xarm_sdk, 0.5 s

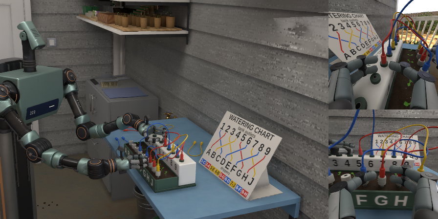R 765 -24 109, 63 77 7, 77 -64 8, 26, tips 0 -22 129, 12 20 130, -12 21 130. L 752 149 143, 94 -28 -19, -31 -95 -10, 21, tips 0 20 129, 12 -18 130, -12 -19 130. Base. Camera 1611 -1499 842, -44 85 -28, 88 47 2
right.set_servo_cartesian([764.6, -23.7, 108.8, 49.1, -84.1, -178.8])
right.set_gripper_position(175)
right.move_thumb(0.0, -22.5, 129.2)
right.move_index(11.5, 20.1, 130.2)
right.move_middle(-11.5, 20.9, 130.1)
left.set_servo_cartesian([751.8, 148.6, 142.5, -151.9, -77.7, -45.5])
left.set_gripper_position(142)
left.move_thumb(0.0, 19.6, 129.3)
left.move_index(11.5, -18.4, 130.4)
left.move_middle(-11.5, -18.5, 130.3)
base.move(0.0, 0.0, 0.0)

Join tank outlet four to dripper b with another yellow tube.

right.set_servo_cartesian([707.8, -69.6, 166.3, 41.9, -83.4, -167.6])
right.set_gripper_position(187)
right.move_thumb(0.0, -23.5, 129.2)
right.move_index(11.5, 21.8, 130.3)
right.move_middle(-11.5, 22.6, 130.1)
left.set_servo_cartesian([656.5, 191.2, 156.9, -169.4, -75.6, -26.9])
left.set_gripper_position(156)
left.move_thumb(0.0, 20.7, 129.7)
left.move_index(11.5, -19.2, 131.1)
left.move_middle(-11.5, -20.2, 130.3)
base.move(-0.1, 0.0, 0.0)
